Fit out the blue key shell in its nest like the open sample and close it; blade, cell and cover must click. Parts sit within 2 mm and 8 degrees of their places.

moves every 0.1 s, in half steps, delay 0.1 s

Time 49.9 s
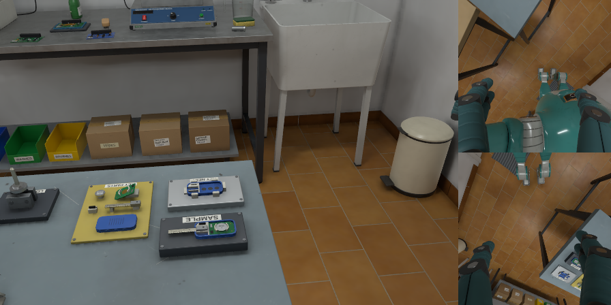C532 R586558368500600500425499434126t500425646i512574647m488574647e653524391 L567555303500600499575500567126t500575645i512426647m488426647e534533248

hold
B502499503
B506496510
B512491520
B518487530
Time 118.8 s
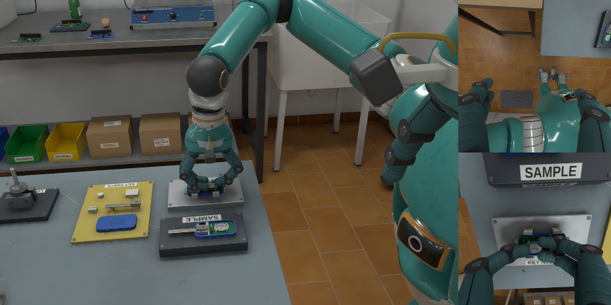C532 R491627413499600499401499489010t500484629i512512631m488512631e529550475 L540555302501600500491500600126t500575645i512426647m488426647e565533242

hold
Rt500497500m500504500
Rt500497500
R500500500
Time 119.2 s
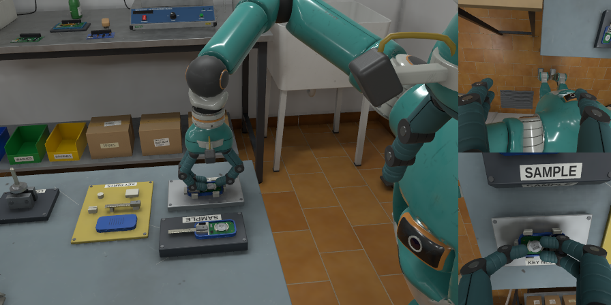C532 R491627413499600499401499489016t500482629i512516631m488515631e529550475 L540555302501600500491500600126t500575645i512426647m488426647e565533242

R500498500
R498496498
R494494497499494504500t500500501i500501500
R490494497499490508500t500502500m500501500
R486496496498486514500e508494503
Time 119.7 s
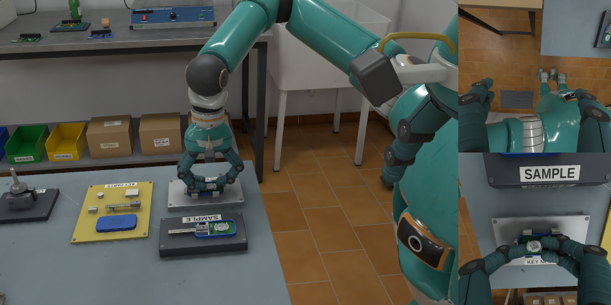C532 R490626412498600499401498487019t500479629i512516631m488516631e529549475 L540555302501600500491500600126t500575645i512426647m488426647e565533242

R482498496496482516500t500502500
R482500496496484514500
R488502496499488510500
R494506497499494506500
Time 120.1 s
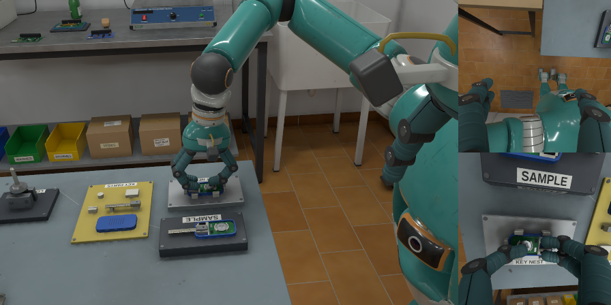C532 R486626411487599496404486475018t500482629i512517631m488517631e531549476 L540555302501600500491500600126t500575645i512426647m488426647e564533242

R498508500
R500510502
R500514502
R500514500
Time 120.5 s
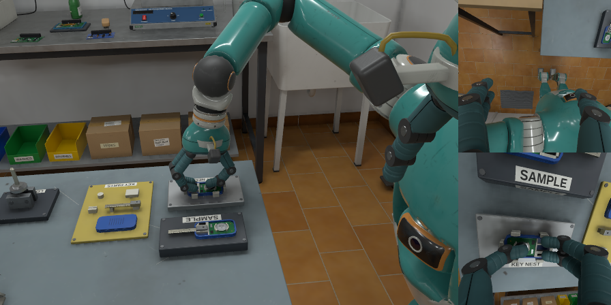C532 R486627411485599495405485474017t500483628i512517631m488517631e531550476 L540555302501600500491500600126t500575645i512426647m488426647e564533242

Rt500499503
R498510502t500498504
R498506502
R498498502t500497505
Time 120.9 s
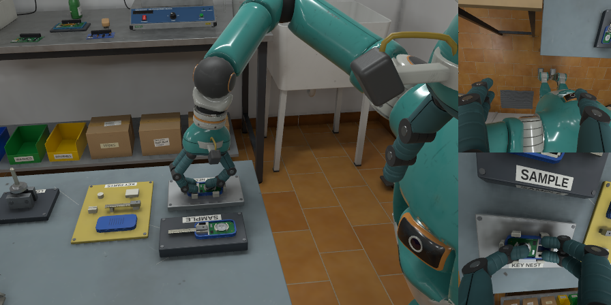C532 R486627411485599495405485473016t500484627i512517630m488517631e531550476 L540555302501600500491500600126t500575645i512426647m488426647e564533242

R498488500t500496504
R498482500500506500500t500497503
R494480497500512498500t500499500
R483486494501528494500t500501498
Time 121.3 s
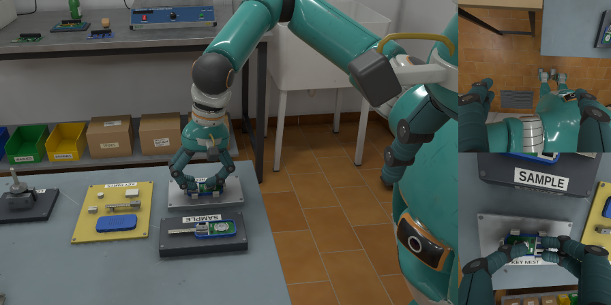C532 R486625411486599496404485475019t500481631i512517630m488517631e531549476 L540555302501600500491500600126t500575645i512426647m488426647e564533242

R469494490501546492500e471486464
R460500486501562490500e464486455
R454500483500574488500e461492450
R448502483498584488500e461496448
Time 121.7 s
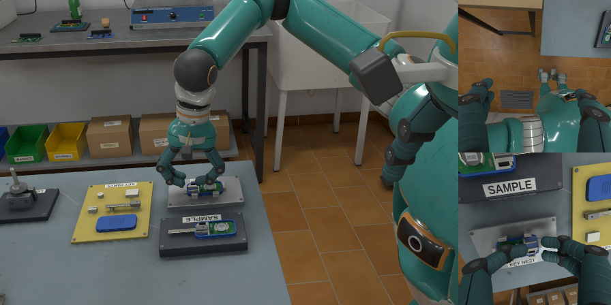C532 R478623409492600501401492515018t500482630i512517630m488517631e523547466 L540555302501600500491500600126t500575645i512426647m488426647e564533242

R444500480495590489500e463502450
R444500480495592493500e468502453
R446500480496590497500e474500456
R450500483500584500500e478500458
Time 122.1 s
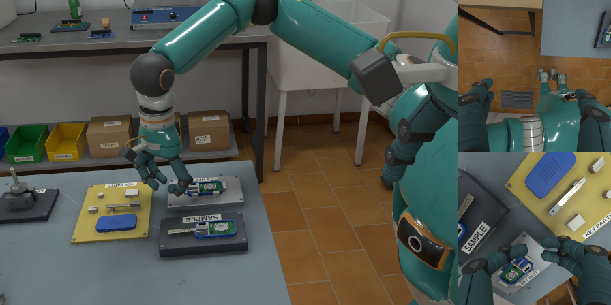C532 R468623405500600500427500568018t500482630i512517630m488517631e517547458 L540555302501600500491500600126t500575645i512426647m488426647e565533242

R454500485500576502500e479500461
R461502487500564502500
R471504490500548500500
R484504496500528500500
